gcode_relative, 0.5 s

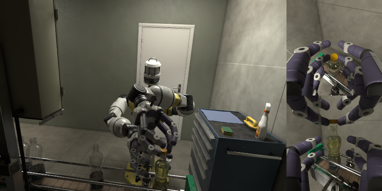R 1062 357 166, 68 73 -1, 73 -68 0, 90, tips 29 -58 235, 29 58 234, -29 58 235, -29 -58 235. L 1090 388 282, 61 66 -44, 73 -68 0, 25, tips 29 25 235, 29 -25 235, -29 -26 235, -29 25 234. Camera 1649 486 632, -91 -33 -25, -36 93 6

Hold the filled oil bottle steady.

T1 G91 G1 X17.9 Y20.3 Z-1.4 A-0.4 B0.2 C0.1 S69.0
T1 M100 (thumb) 0.0 12.7 -2.0
T1 M100 (index) 0.0 -15.9 -2.2
T1 M100 (middle) 0.0 -16.2 -2.1
T1 M100 (ring) 0.0 16.0 -1.9
T2 G91 G1 X0.5 Y0.5 Z-13.7 A0.0 B0.0 C0.0 S24.9
T2 M100 (middle) 0.0 0.8 -1.9
